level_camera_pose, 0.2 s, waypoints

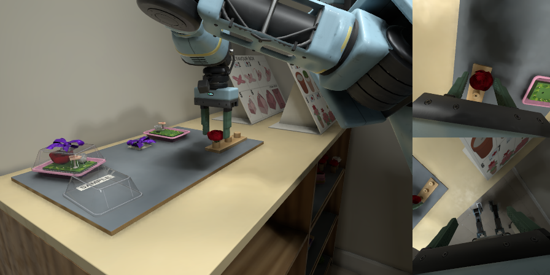R 371 -39 835, 0 100 0, 90 0 43, 110. L 26 197 733, 1 100 1, -82 0 58, 56. Base. Camera 259, 0 28 96, 100 1 0
R593490459500600500590500543110 L506549433501600501418500558056 B500500500

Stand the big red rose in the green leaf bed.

L506550433501600501418500558056
